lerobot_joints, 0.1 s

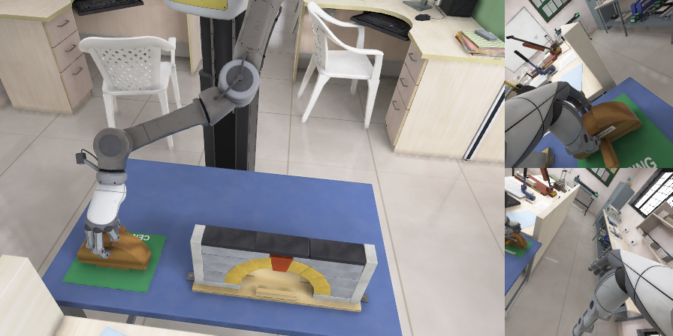R joints 44 106 -33 122 -93 60 -139, 488 -377 495, 0 0 -100, 100 0 0, 104, tips 9 -10 133, 25 112 135, 7 113 135, -11 113 131. L joints 47 14 -56 56 11 -63 75, 773 106 89, 0 1 -100, -95 -30 0, 48, tips 13 -18 134, 26 -82 136, 7 -82 136, -12 -47 60. Torso joints 907. Base. Camera 1141 606 799, -70 -27 -66, -39 92 4
{"right_j1.pos": 43.7, "right_j2.pos": 106.4, "right_j3.pos": -32.6, "right_j4.pos": 122.2, "right_j5.pos": -93.4, "right_j6.pos": 60.3, "right_j7.pos": -139.4, "right_grip.pos": 100, "right_thumb_x.pos": 8.8, "right_thumb_y.pos": -10.0, "right_thumb_z.pos": 133.1, "right_index_x.pos": 24.9, "right_index_y.pos": 112.2, "right_index_z.pos": 134.9, "right_middle_x.pos": 6.5, "right_middle_y.pos": 112.7, "right_middle_z.pos": 135.3, "right_ring_x.pos": -11.4, "right_ring_y.pos": 113.1, "right_ring_z.pos": 131.3, "left_j1.pos": 47.0, "left_j2.pos": 13.7, "left_j3.pos": -55.7, "left_j4.pos": 56.1, "left_j5.pos": 10.9, "left_j6.pos": -63.4, "left_j7.pos": 74.8, "left_grip.pos": 46, "left_thumb_x.pos": 13.2, "left_thumb_y.pos": -17.9, "left_thumb_z.pos": 133.8, "left_index_x.pos": 26.4, "left_index_y.pos": -81.6, "left_index_z.pos": 135.5, "left_middle_x.pos": 7.1, "left_middle_y.pos": -82.0, "left_middle_z.pos": 135.7, "left_ring_x.pos": -11.5, "left_ring_y.pos": -46.9, "left_ring_z.pos": 60.0, "t1.pos": 906.9, "forward.pos": 0.0, "left.pos": 0.0, "turn_left.pos": 0.0}

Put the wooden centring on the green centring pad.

{"right_j1.pos": 43.7, "right_j2.pos": 106.4, "right_j3.pos": -32.5, "right_j4.pos": 122.2, "right_j5.pos": -93.3, "right_j6.pos": 60.3, "right_j7.pos": -139.4, "right_grip.pos": 100, "right_thumb_x.pos": 8.8, "right_thumb_y.pos": -9.9, "right_thumb_z.pos": 133.1, "right_index_x.pos": 24.9, "right_index_y.pos": 112.2, "right_index_z.pos": 134.9, "right_middle_x.pos": 6.5, "right_middle_y.pos": 112.7, "right_middle_z.pos": 135.4, "right_ring_x.pos": -11.4, "right_ring_y.pos": 113.0, "right_ring_z.pos": 131.4, "left_j1.pos": 47.0, "left_j2.pos": 13.7, "left_j3.pos": -55.7, "left_j4.pos": 56.1, "left_j5.pos": 10.9, "left_j6.pos": -63.4, "left_j7.pos": 74.7, "left_grip.pos": 61, "left_thumb_x.pos": 11.7, "left_thumb_y.pos": -9.3, "left_thumb_z.pos": 133.9, "left_index_x.pos": 25.9, "left_index_y.pos": -90.9, "left_index_z.pos": 135.5, "left_middle_x.pos": 7.1, "left_middle_y.pos": -91.3, "left_middle_z.pos": 135.7, "left_ring_x.pos": -11.5, "left_ring_y.pos": -45.4, "left_ring_z.pos": 65.0, "t1.pos": 906.8, "forward.pos": 0.1, "left.pos": 0.0, "turn_left.pos": 0.0}
